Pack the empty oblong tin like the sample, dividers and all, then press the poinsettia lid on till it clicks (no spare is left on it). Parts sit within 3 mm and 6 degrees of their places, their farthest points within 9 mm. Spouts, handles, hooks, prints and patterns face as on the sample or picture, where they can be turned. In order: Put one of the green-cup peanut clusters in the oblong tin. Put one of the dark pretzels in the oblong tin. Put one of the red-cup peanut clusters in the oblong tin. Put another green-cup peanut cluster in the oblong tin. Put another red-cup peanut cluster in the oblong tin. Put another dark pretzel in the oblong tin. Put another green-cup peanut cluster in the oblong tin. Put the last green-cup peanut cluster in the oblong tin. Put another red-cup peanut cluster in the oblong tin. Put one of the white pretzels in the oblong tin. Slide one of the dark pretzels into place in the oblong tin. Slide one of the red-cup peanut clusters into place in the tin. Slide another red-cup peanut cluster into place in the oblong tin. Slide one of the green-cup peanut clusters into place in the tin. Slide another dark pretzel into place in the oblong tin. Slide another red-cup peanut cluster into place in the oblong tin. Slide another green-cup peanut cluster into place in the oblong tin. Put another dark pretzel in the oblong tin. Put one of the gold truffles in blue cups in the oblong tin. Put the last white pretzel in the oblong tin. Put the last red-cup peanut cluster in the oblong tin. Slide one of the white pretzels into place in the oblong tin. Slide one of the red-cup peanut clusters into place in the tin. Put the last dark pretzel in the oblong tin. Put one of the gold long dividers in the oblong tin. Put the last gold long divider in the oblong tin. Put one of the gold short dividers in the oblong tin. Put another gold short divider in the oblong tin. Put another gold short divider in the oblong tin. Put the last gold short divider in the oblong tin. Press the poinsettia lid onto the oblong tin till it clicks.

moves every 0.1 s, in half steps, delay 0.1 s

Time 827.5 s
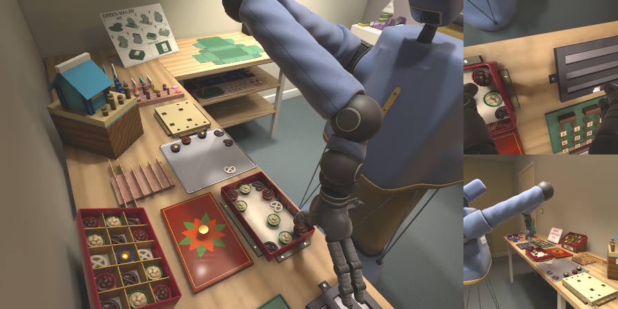C540 R562655335506598481528480406152t500382657i515619660m485618661e512536444

R422498531e469504556
R444498524e477504541
R469498515e487502525
R489498505
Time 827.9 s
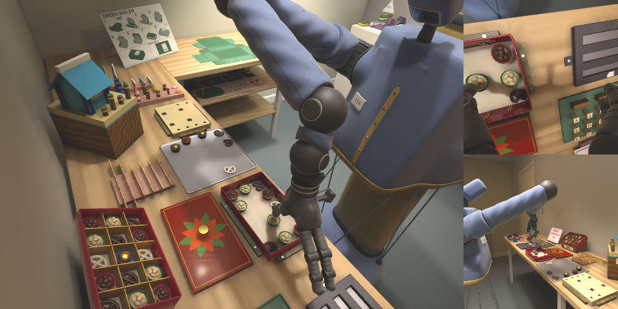C540 R547655341506598480528479406152t500381657i515619660m485618661e507536454

hold
hold
R503500498
hold
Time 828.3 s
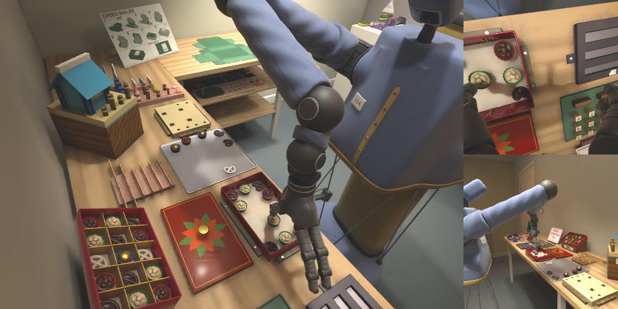C540 R546655342506598481528480406152t500381657i515619660m485618661e506535456

hold
R502500499
R503504498
R503512498
R504516500
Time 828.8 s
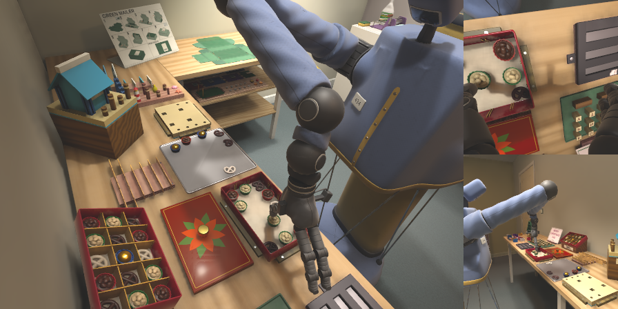C540 R546656341506598481528480406152t500381657i515619660m485618661e506536455

R504512500
R504504500
R509500499t500501500
R516500502
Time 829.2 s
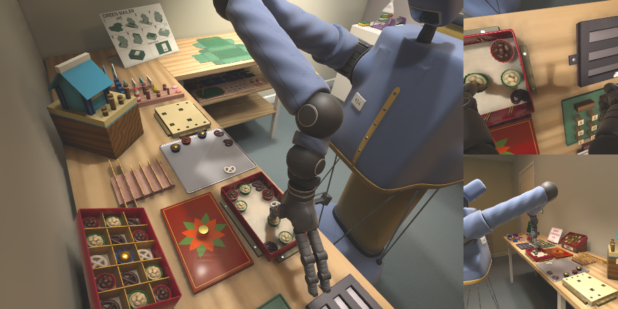C540 R546658341506598481528480406152t500380656i515619660m485618661e506537454

R528500506
R536498508
R539498508e501500497
R537500509e501500497
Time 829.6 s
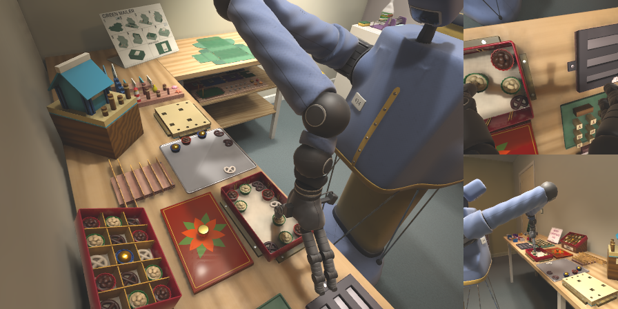C540 R551658342506598481528480406152t500381656i515619660m485618661e506537453

R531500508e501500497
R524498504t500501501e501502497
R514496500e497502502
R507490500e497500507
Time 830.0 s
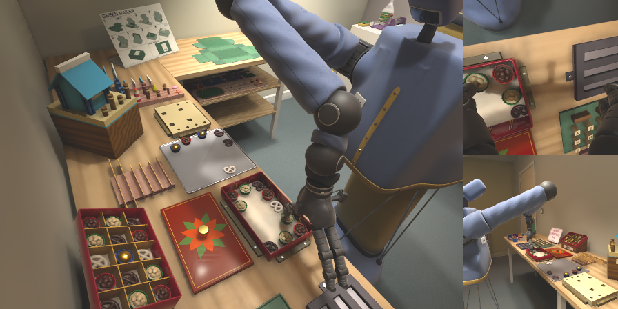C540 R557658344506598481528480406152t500381656i515619660m485618661e508536452

R503470501e500488512
R503450501e504476517
R503450501e505476516
R502466499500500500500t500499500e503484512
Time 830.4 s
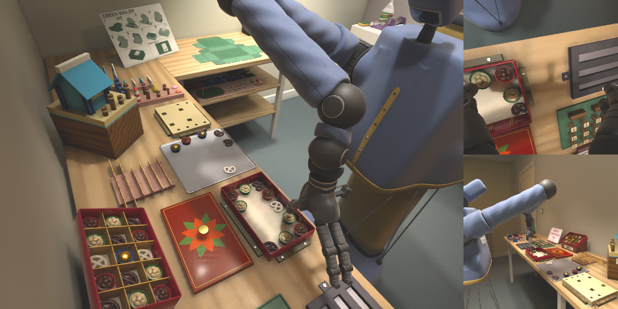C540 R558653344506598481528480406152t500382657i515619660m485618661e508533454

R502484499
hold
hold
hold
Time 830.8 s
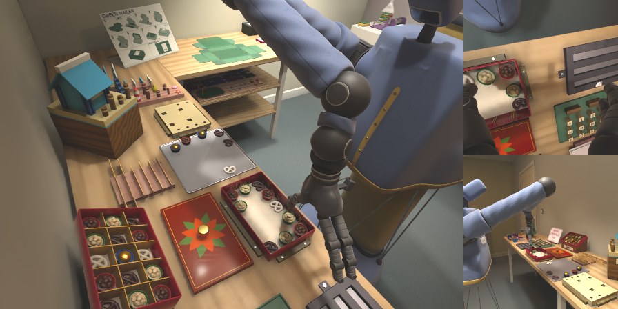C540 R558648344506598480528479406152t500381657i515619660m485618661e509531455

hold
Rt500510509i500495505m500494505
Rt500514511i500486509m500486509
Rt500517512i500484510m500484510
Rt500515510i500484509m500484509
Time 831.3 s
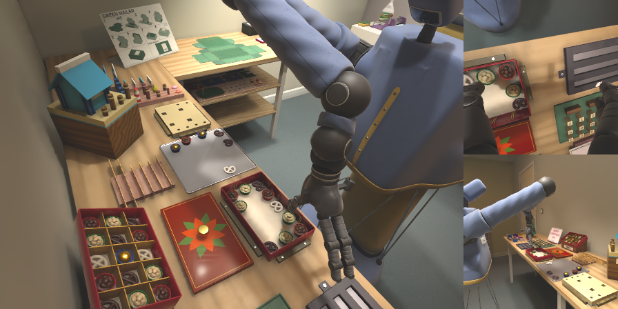C540 R558648344506598480528479406152t500391666i515610666m485609667e509531455

Rt500520511i500484508m500483508
Rt500521510i500483507m500483507
Rt500521509i500483506m500483506
Rt500521507i500483505m500483505
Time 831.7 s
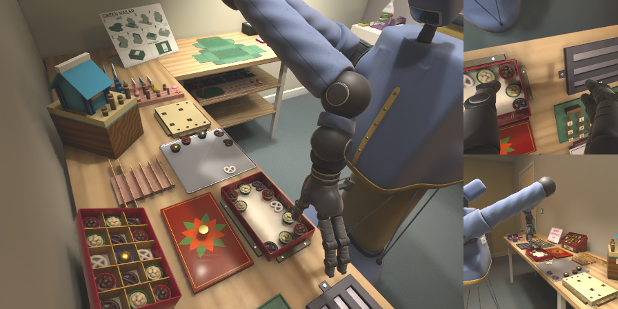C540 R558648344506598480528480406152t500414678i515590676m485589676e509531455

Rt500516505i500483505m500483505
Rt500512503i500482504m500482504
Rt500510502i500482503m500482503
Rt500508501i500482502m500482502
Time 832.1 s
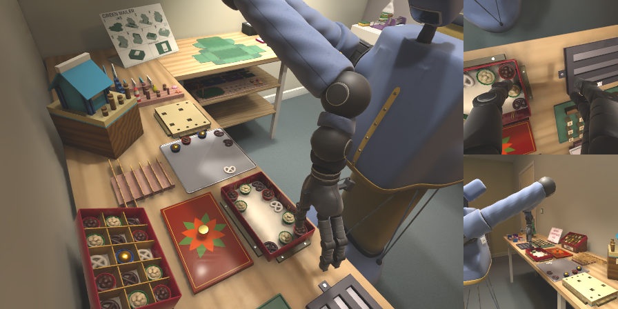C540 R558648344506598480528480406113t500433685i515569682m485568682e509531455

R501498502t500507500i500482501m500482501
R497498509500498500500t500506500i500482500m500482500
R488498526501496502500t500506499i500482499m500482499
R474500559503492501500t500508499i500483498m500484498
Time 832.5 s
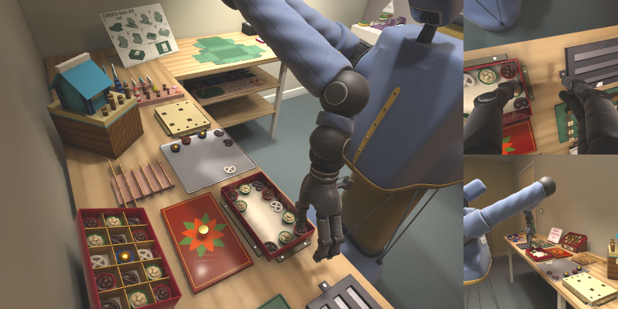C540 R557648346506598481529480406082t500442685i515547683m485546683e509531456

R459502591506488501500t500509499i500486498m500488498e472492582
R449502613506484501500t500510498i500489497m500491497e471488602
R446500620507482503500t500510498i500492497m500493497e475486609
R446502623507482503500t500509497m500494497e477490612
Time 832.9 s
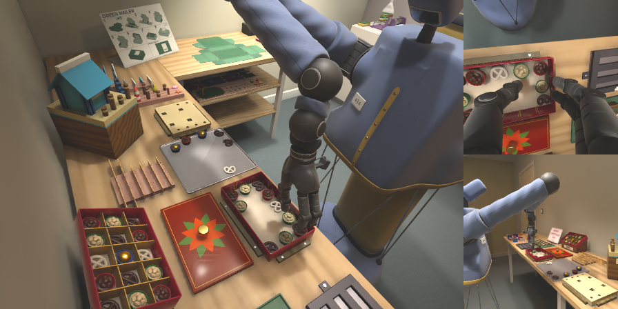C540 R548649365507598484537482409054t500454684i515530680m485531680e504529471

R448504622507482503500t500509497e483492611
R448504622508484502500t500509496e488492610
R446502620509484503500t500509496e492494610
R446502620508482505500t500508497e498496611
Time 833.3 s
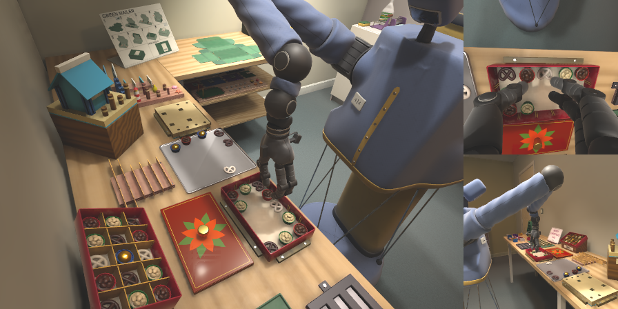C540 R537650391507599488549486414039t500466679i515527678m485527678e500527495

R448502622508482505500t500505498e501496613
R448502622508484505500e506498613
R448502622508484505500e510500612
R446502620508482505500e515502612
